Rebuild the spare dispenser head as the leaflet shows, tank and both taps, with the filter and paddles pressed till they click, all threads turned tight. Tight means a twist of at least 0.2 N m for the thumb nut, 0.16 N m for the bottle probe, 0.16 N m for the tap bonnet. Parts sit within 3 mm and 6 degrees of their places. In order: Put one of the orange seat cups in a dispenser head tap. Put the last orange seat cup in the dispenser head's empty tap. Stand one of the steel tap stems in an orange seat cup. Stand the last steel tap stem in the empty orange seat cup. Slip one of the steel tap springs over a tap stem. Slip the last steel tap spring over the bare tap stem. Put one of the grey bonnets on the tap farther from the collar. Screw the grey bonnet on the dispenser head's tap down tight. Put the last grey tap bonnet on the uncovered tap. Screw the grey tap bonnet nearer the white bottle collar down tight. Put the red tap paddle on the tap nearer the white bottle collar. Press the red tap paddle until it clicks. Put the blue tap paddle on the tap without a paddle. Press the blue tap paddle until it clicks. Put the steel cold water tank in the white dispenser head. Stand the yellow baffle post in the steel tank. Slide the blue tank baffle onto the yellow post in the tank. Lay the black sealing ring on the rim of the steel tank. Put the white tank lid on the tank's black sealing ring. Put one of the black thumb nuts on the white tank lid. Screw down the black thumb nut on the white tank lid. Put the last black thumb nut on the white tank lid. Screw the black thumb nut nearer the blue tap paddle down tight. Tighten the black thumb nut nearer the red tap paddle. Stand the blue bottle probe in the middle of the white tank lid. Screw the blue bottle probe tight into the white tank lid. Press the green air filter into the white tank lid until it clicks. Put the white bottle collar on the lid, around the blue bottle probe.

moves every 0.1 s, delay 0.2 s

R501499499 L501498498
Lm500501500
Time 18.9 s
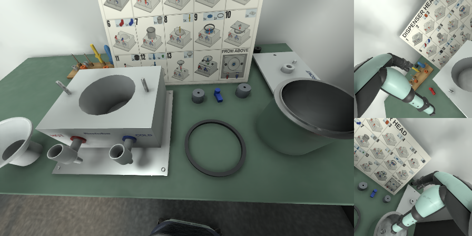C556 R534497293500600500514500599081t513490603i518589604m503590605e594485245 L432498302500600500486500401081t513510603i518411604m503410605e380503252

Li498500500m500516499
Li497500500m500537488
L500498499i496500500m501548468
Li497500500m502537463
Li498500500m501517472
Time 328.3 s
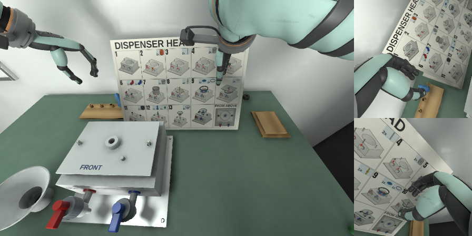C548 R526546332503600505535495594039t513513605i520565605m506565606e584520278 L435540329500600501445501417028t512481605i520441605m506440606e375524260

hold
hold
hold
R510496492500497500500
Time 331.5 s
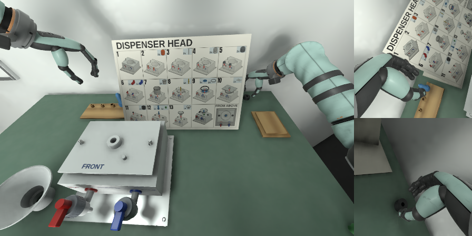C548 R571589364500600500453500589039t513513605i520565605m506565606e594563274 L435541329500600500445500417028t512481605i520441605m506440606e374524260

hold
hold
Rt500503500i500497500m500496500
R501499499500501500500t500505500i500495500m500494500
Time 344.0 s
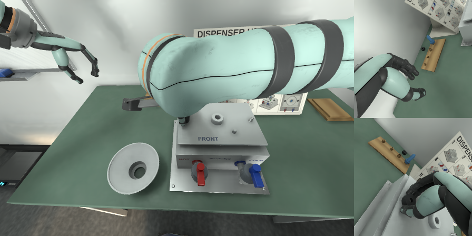C548 R499561308501600500498500600025t513520605i520556606m505558605e574523282 L435540329500600500445500417028t512481605i520441605m506440606e375524261

R501499499500445501500i500504500m500504500
R501499499500445501500e508554498
R502499499500446501500t500501500
R501499500500445501500m500499500
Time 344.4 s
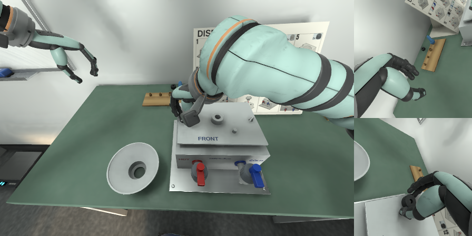C549 R499561307501600500418501558032t512517605i520561606m505562605e583547282 L435540329500600500445500417028t512481605i520441605m506440606e374524260

R501499500500446501500t500504500i500496500m500497500e480519504
R501499499500446500500t500506500i500493500m500495500
R500499498501450500500m500495500
R500499498500470501500t500503500i500493500m500495500
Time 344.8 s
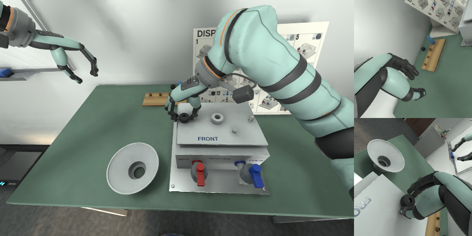C548 R500561308500600500401500489026t512520605i520558606m505559605e576555283 L435540329500600500445500417028t512481605i520441605m506440606e374524260

R500498499500495500500t500500499i500493500m500495500
R501498499500522499500m500495500e509506497
R501499499500543499500i500499499m500495500
R502499499501552500500t500502500i499496499m500499500
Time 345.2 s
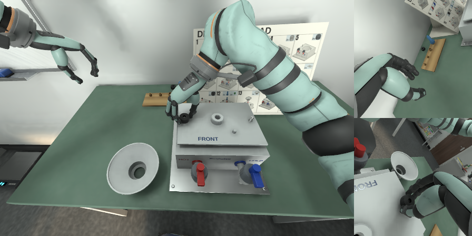C548 R499561308500600500403500477021t513519605i521553607m505554606e575555284 L435540329500600500445500417028t512481605i520441605m506440606e375524260

R502499499501554500500t501508499i499493498m500498499e521490494
R501499499500554500500t502513497i499491497m500495497
R501499499500554500500t502515496i498490496m500492496e505469500
R501498499501554500500i498491497
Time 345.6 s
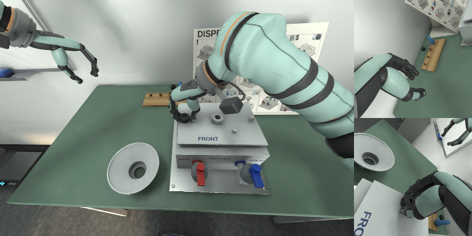C548 R499561308501600500416501555019t512520604i521551606m505554606e583549282 L435540329500600500445500417028t512481605i520441605m506440606e375524261

R501498499501554500500m499492497
R502498498501554500500t503513497
R502498498500554500500
R501498498500554499500e458441493
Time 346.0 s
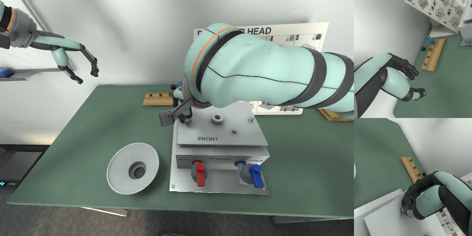C549 R499561308500600500482501598018t512522604i521551606m505554605e578527282 L435540329500600500445500417028t512481605i520441605m506440606e375524260

R501497497501550499500t502509498i498493498m500494498
R501497497501532499500t501503499i499498499m500498499
R501497497501509500500t500499500i500500499m500500499
R501498497500481500500t500498500i500501500m500500499e518524509
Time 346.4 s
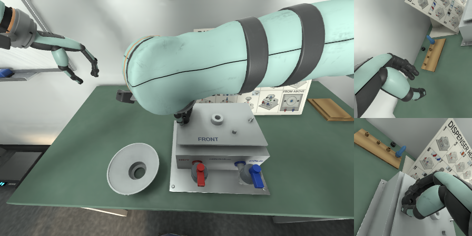C548 R500561308500600499547500588019t512522604i521552606m505555606e562506277 L435541329500600500445500417028t512481605i520441605m506440606e375524260

R501498498500458500500t500497500m500501500 Le501502503
R502499499500448500500t500496500i500501500m500501500
R501498498500446500500t500494500i500505499m500504500
R501500498500445500500t500497501i500508499e529569503
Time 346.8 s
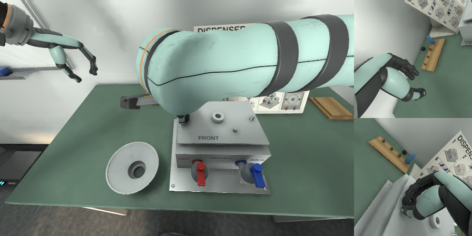C549 R499561307501600499498501600024t512520604i521555606m505557606e574522281 L435540329500600501445501417028t512481605i520441605m506440606e375524260

R501499500501445501500t500499500i499507499
R502500501500446501500i499503500
R502499500500446501500e499541498
R501498499500446501500
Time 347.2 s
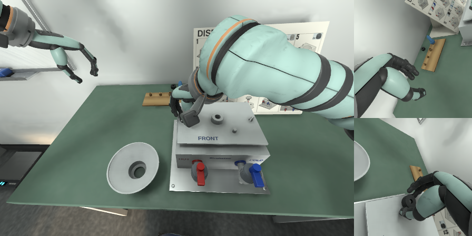C549 R499561307501600500425501566032t512517604i520562605m505561606e583547282 L435540329500600500445500417028t512481605i520441605m506440606e375524260

R500499498500446501500t500503501i500497500m500496500e481519504
R500499499500446500500t500504501i500495500m500494500
R501499500501450500500t500504501i500495500
R501499499501470501500t500503500i500495500m500494500
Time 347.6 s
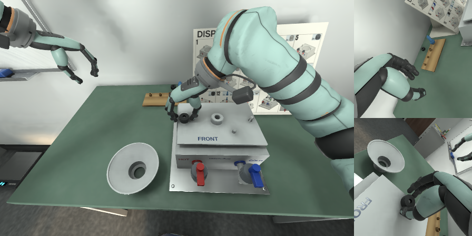C548 R499561308500600500401500489027t512519605i520559605m505558606e576555283 L435540329500600500445500417028t512481605i520441605m506440606e374524260

R501499498500495500500t500500499i500494500m501494500
R501498498500522499500i500494500m501494500e509506497
R501498499500543499500i500494500m500499500
R502499499500552500500t501507499i499499499m499497498e524499493
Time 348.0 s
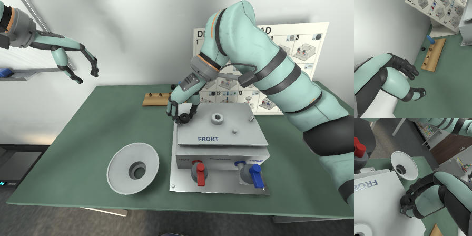C549 R499561308500600500403500477022t512519605i520553606m506553606e575555284 L435540329500600500445500417028t512481605i520441605m506440606e375524260

R502499499501554500500t502513498i499497499m499494497
R501499499501555500500t502517497i498495498m500491496e514479497
R501498499501554500500i499494498m500491496
R501498499501554500500t502514497
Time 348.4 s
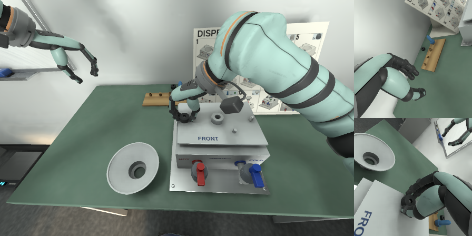C549 R499561308501600500416501554019t512522604i520553606m505554606e583549282 L435540329500600500445500417028t512481605i520441605m506440606e375524260

R501498499501554500500m499490496e486451502
R501498499501554501500
R501498498501554500500
R501498498501554500500
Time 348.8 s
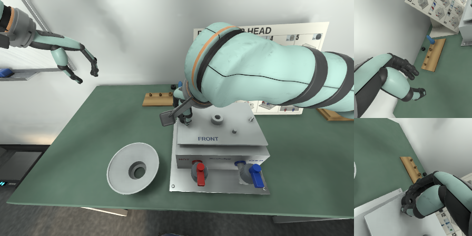C548 R499561308500600499482501598019t512522605i520553605m505554606e578528282 L435540329500600500445500417028t512481605i520441605m506440606e375524260

R501498498501551500500e455451489
R501497498501532499500
R501497498501511499500
R501498498501502500500
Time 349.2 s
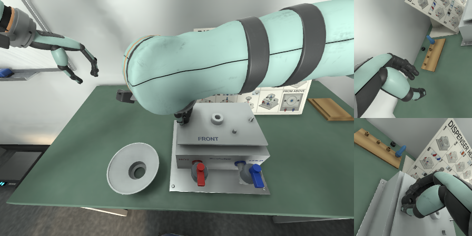C549 R500561308501600499547500588018t513523605i520553605m505555606e562507278 L435540329500600500445500417028t512481605i520441605m506440606e375524260

hold
Rt500509498i499495499m500492497
R501498498500501500500t500503499i500498499m500497499
R501498498500498500500t500499500i500501500m500501500
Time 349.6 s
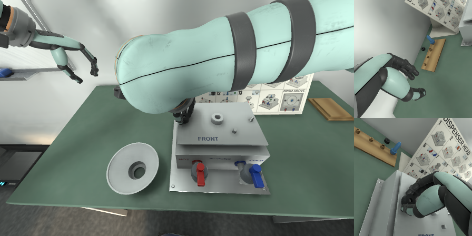C549 R500561308501600500549500587019t513523605i521554606m505555606e561506277 L435540329500600500445500417028t512481605i520441605m506440606e375524260

R500498498500478500500t500499500i500501500m500501500
R500498498500457501500t500498500i500502500m500501500
R501499499500448501500t500497500i500502500m500501500e544564513
R502499499500446501500t500494500i500506500m500505499
